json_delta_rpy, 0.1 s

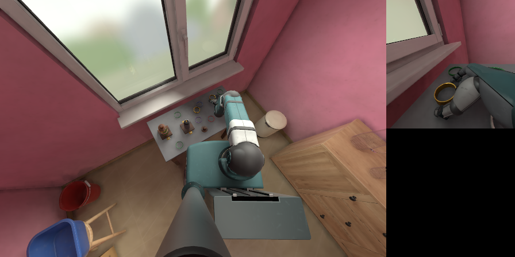R 696 -5 11, 65 51 -56, 62 -78 0, 50, tips 16 2 125, 16 92 125, 6 44 74. Camera -5 173 1024, 36 0 -93, 1 -100 0

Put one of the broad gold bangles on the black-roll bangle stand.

{"arm": {"grip": 0.48, "thumb": {"thumb_x": -0.4, "thumb_y": 5.0, "thumb_z": 0.1}, "index": {"index_x": 0.0, "index_y": -5.1, "index_z": 0.3}}}
